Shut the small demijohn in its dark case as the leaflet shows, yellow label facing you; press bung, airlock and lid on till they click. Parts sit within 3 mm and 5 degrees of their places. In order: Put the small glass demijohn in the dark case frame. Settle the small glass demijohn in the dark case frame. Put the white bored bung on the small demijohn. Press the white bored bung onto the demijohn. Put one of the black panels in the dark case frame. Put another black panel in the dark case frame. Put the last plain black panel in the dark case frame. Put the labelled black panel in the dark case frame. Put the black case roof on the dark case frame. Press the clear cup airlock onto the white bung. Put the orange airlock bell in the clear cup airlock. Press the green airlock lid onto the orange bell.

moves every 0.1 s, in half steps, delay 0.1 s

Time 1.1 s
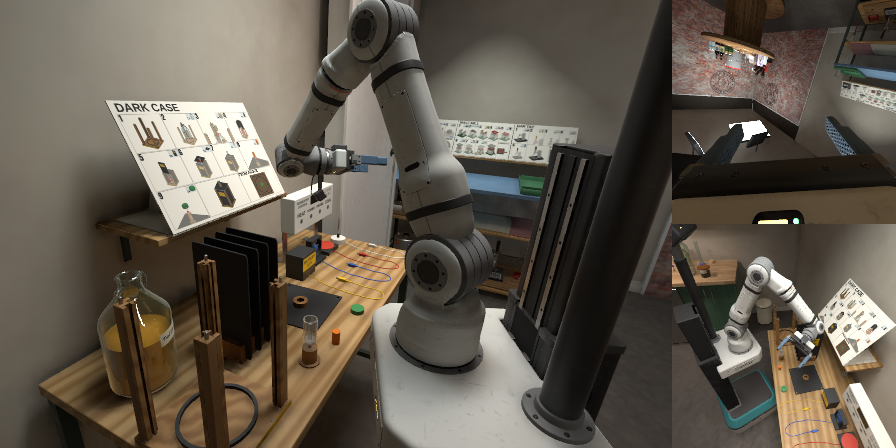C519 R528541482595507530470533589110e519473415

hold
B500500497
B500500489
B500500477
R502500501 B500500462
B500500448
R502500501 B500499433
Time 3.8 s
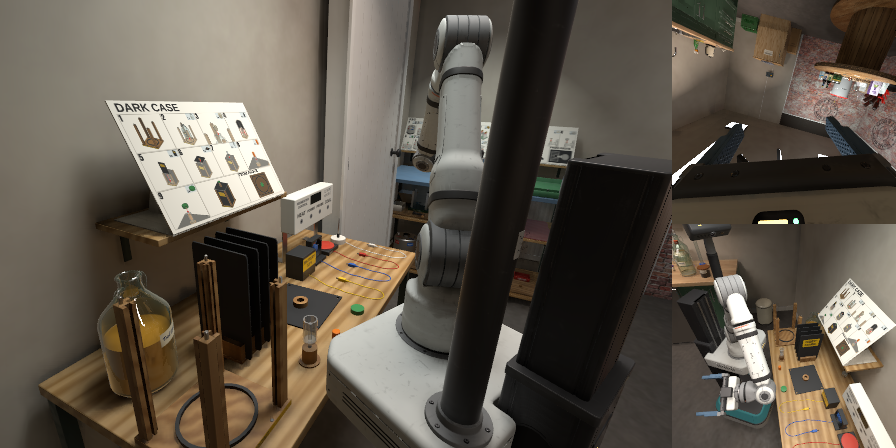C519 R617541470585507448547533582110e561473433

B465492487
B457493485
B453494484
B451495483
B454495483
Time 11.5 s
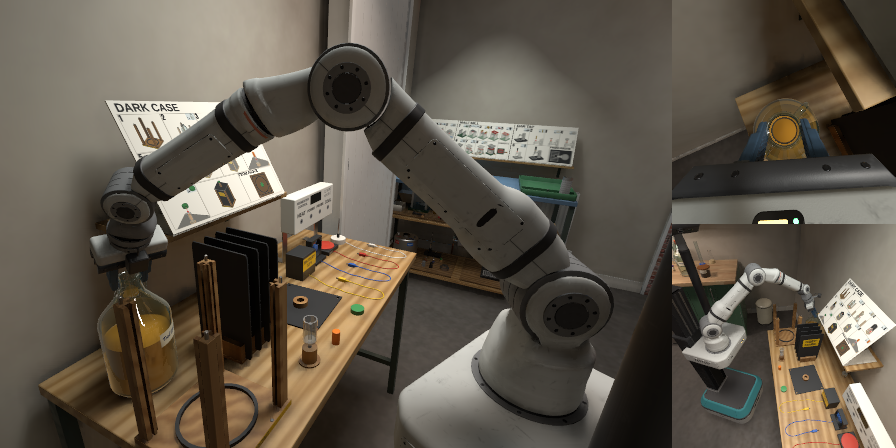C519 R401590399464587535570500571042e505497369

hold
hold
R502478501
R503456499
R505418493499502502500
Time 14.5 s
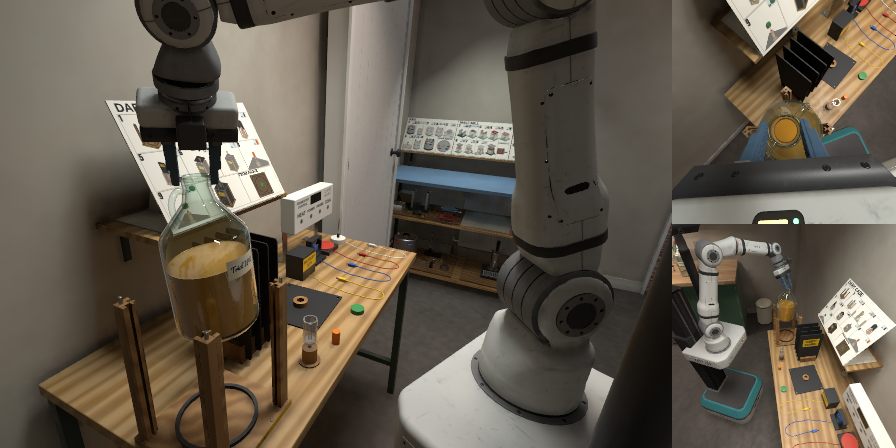C519 R450537373481587546593501536041e552466356

R506592496
R506590496501502498500
R504588495
R503588497
R503582497
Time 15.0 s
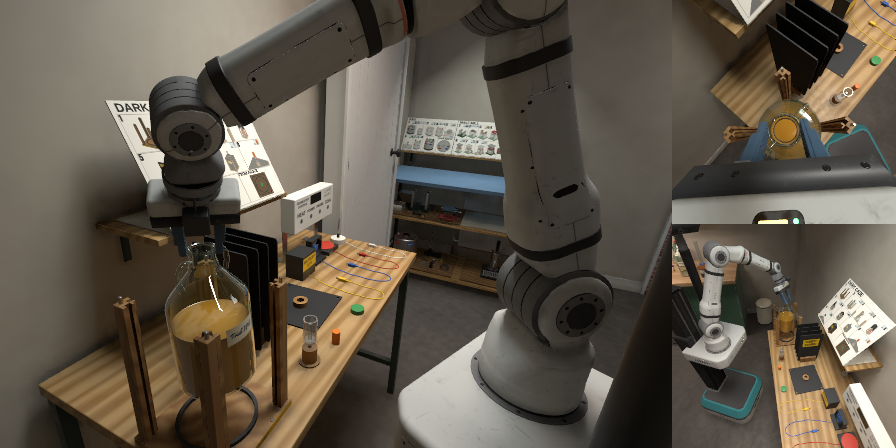C519 R450564372483587546594501534042e543470355

R503574497
R503558497
R506538496
R506512496
R505496498
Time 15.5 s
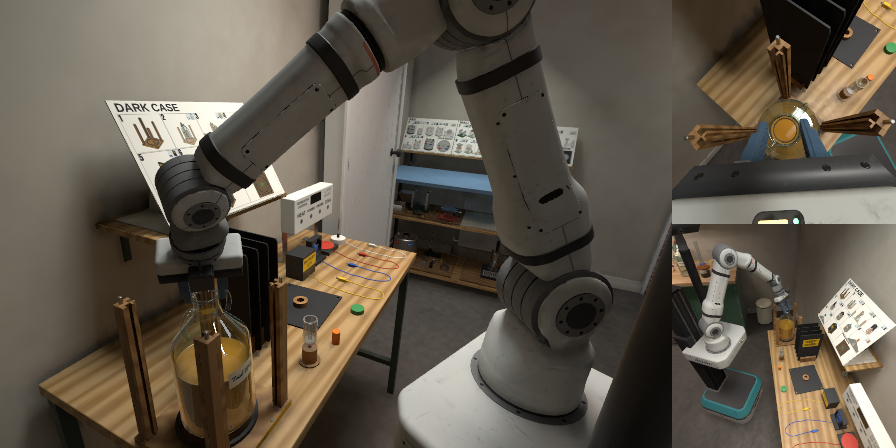C519 R450580372483587546594501534042e535473354

hold
hold
R503486497
hold
R506484496
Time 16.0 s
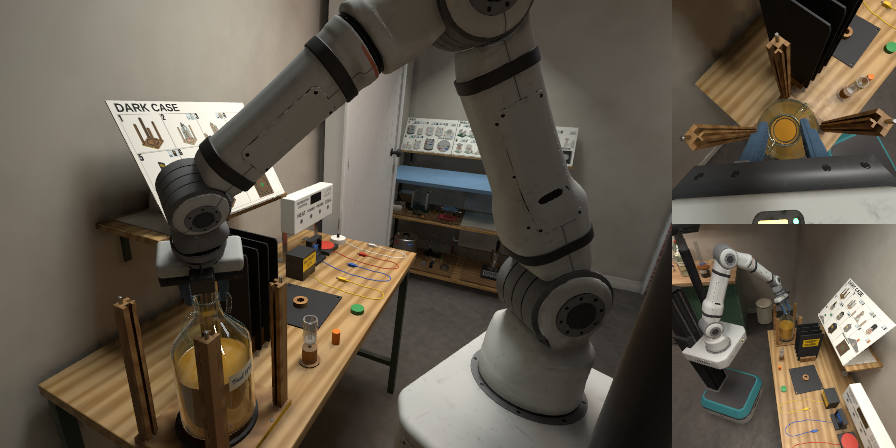C519 R450580372483587546594501534042e535473354

R506484496
hold
hold
hold
R503494499501500503500
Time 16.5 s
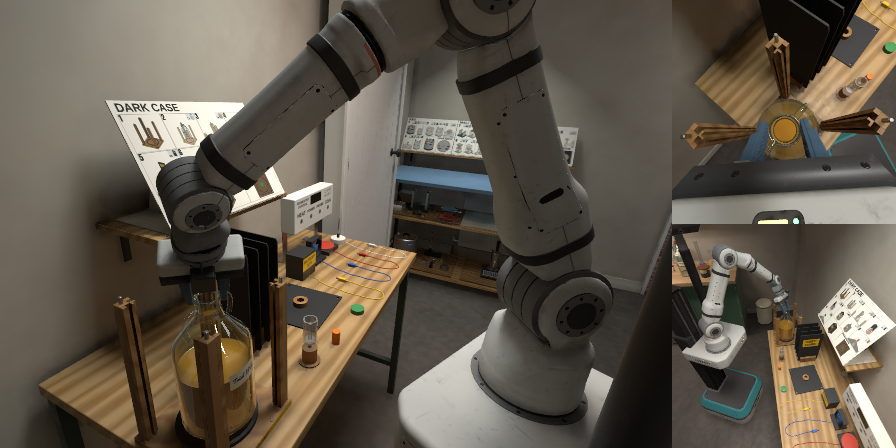C519 R450580372483587546594501534042e535473354

R503502499500500504500
R503506499
R503502499
R503496499
hold
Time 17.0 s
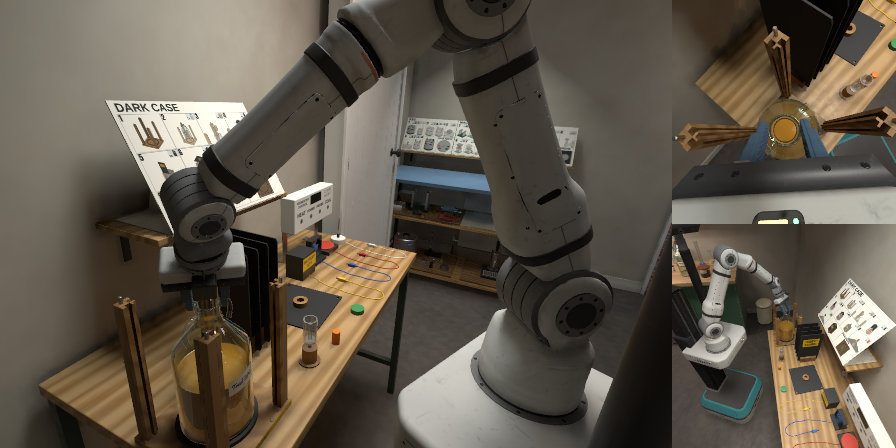C519 R450583372481587546594502534042e534474354

R503490497
hold
R503490497
hold
R503492497
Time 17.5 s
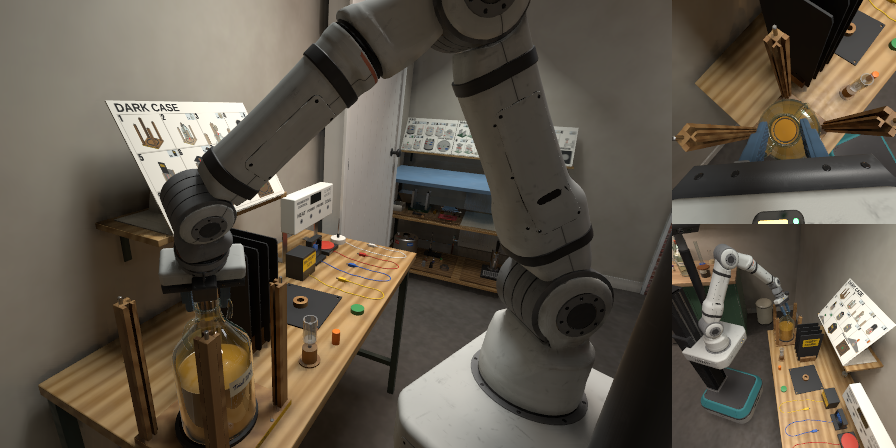C519 R450583372481587546594502534042e534474354

hold
R503496499
R503500499
R503502499
hold
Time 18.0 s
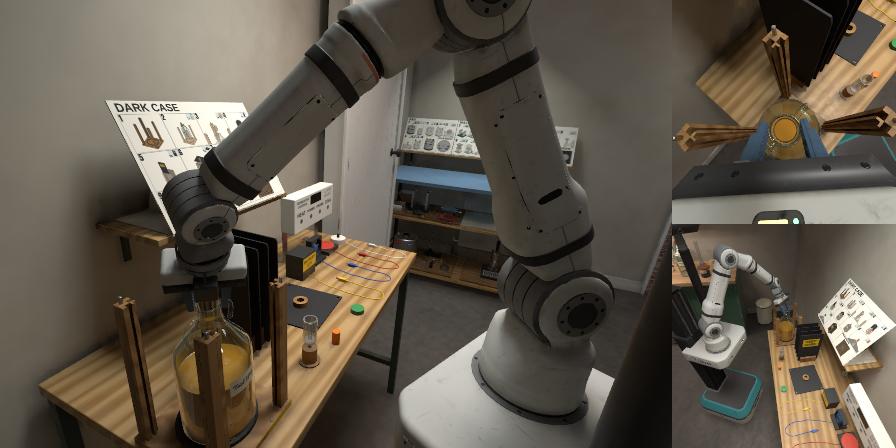C519 R451583372481587546594503534042e534474354

hold
R497494497
R495488496
hold
hold
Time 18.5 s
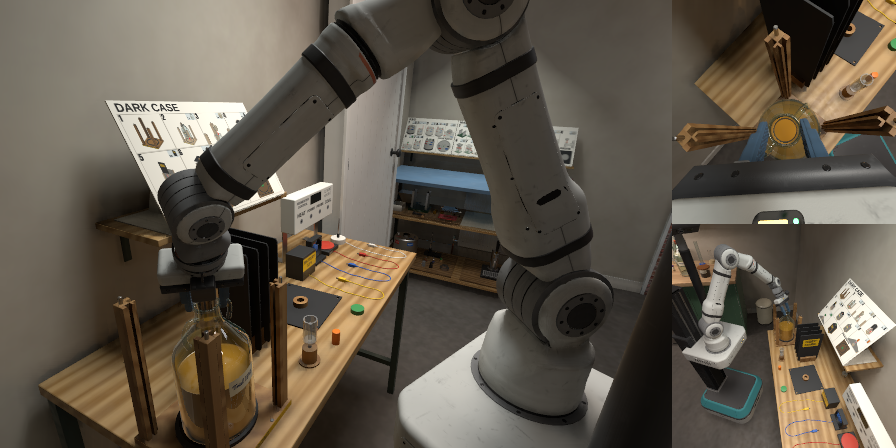C519 R450583372482587546594502534042e534474354

hold
hold
R501490496
R501492496
hold
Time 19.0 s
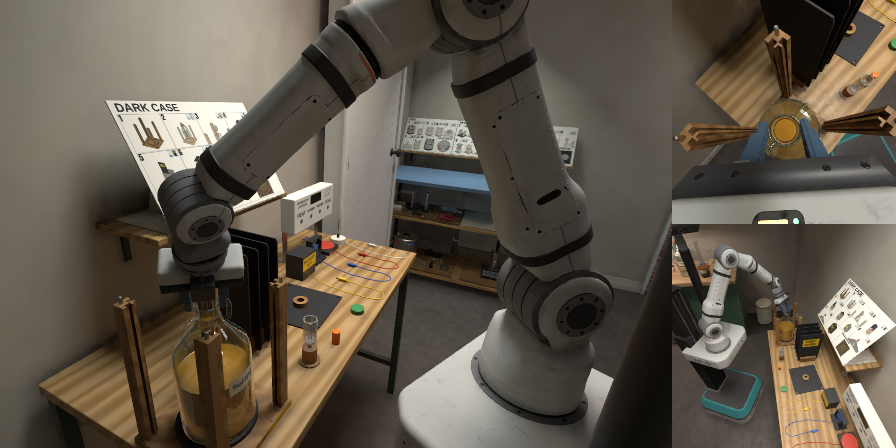C519 R450583372482587546594502534042e533474354

R501494498
R501498498
R501502498
hold
R501502498
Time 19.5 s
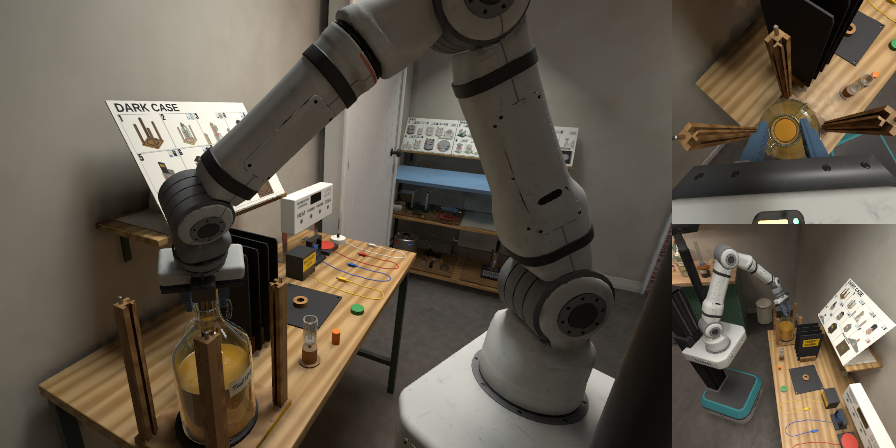C519 R450583372481587546594502534042e533474354

hold
hold
R499496497
R497490497
R497488497
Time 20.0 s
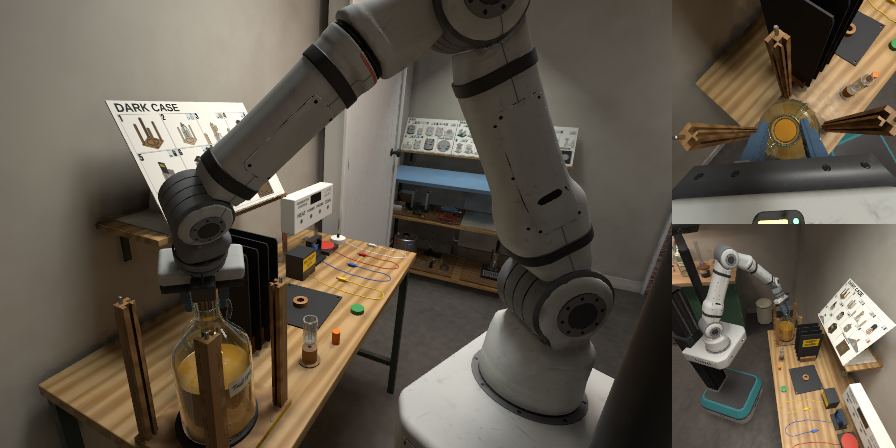C519 R450583372482587546594502534042e533474354

hold
R501490498
R501492498
hold
hold
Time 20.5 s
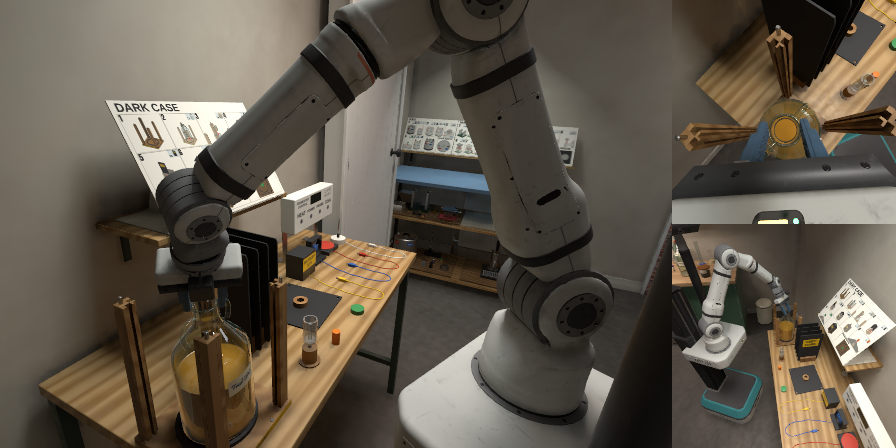C519 R449583372482587546594502534042e533474354

R501494498
hold
R501500498
R501502498
R501504498
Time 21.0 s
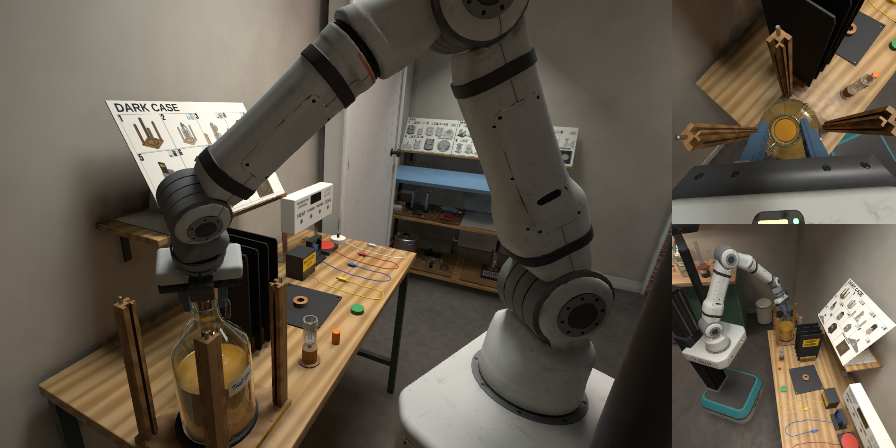C519 R450583372481587546594502534042e533474354

hold
hold
R499496497
R496490499
hold
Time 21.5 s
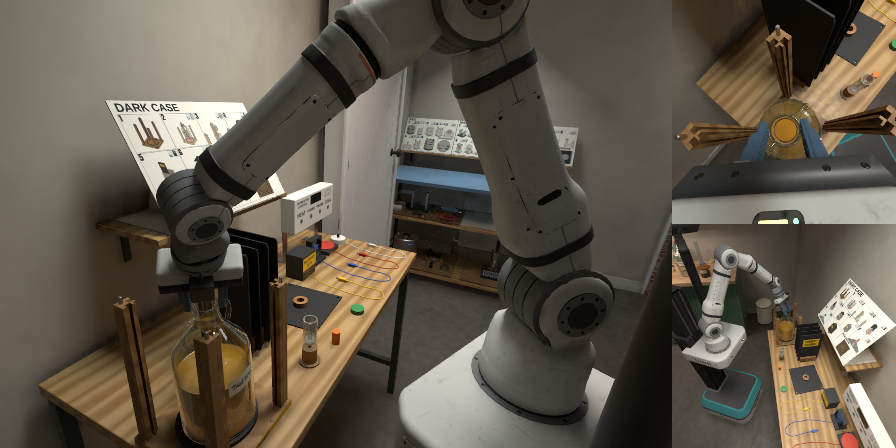C519 R449583372482587546594502534042e533474354

hold
hold
hold
R501494498
hold
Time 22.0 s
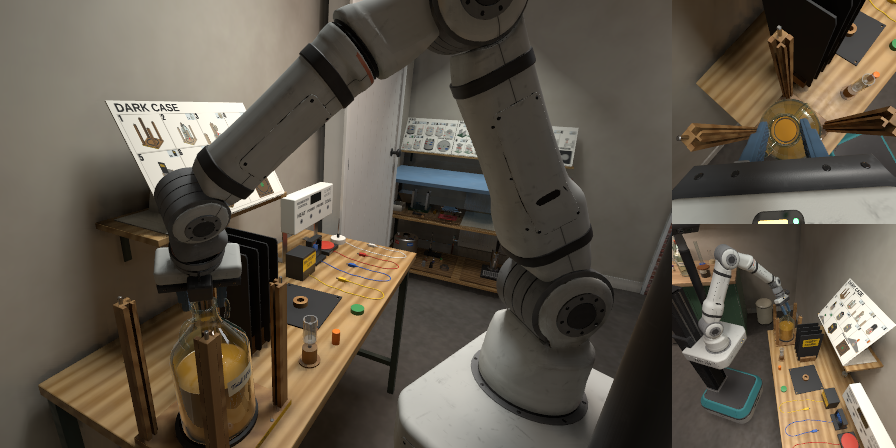C519 R449583372482587546594502534042e533474354

hold
R501496498
R501500498
R501504498
hold
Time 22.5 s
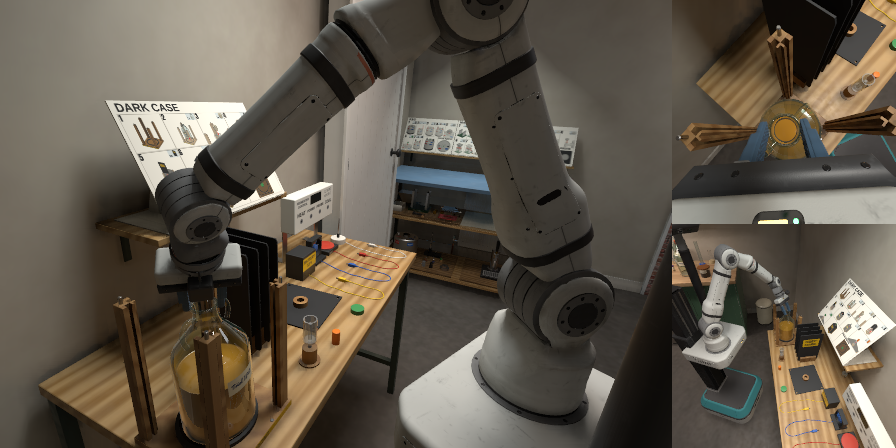C519 R449583372481587546594502534042e533474354

hold
hold
R503504499
R501514503500500500520
R501514503
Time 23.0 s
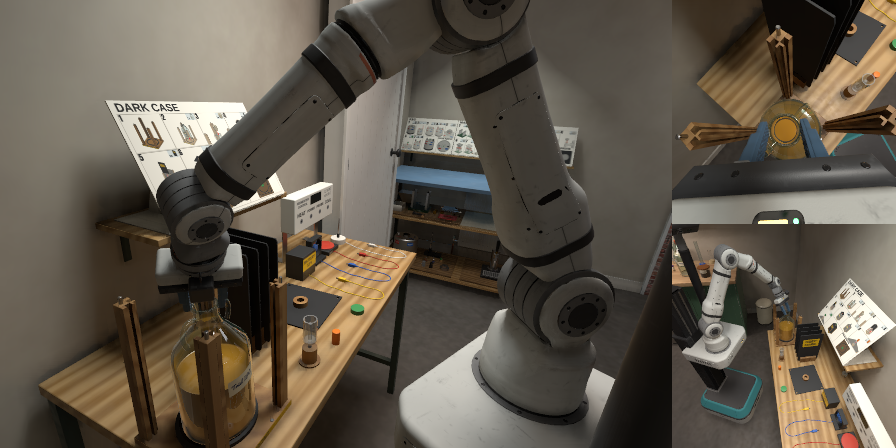C519 R450583372481586546594503534042e533474354

hold
hold
hold
hold
hold
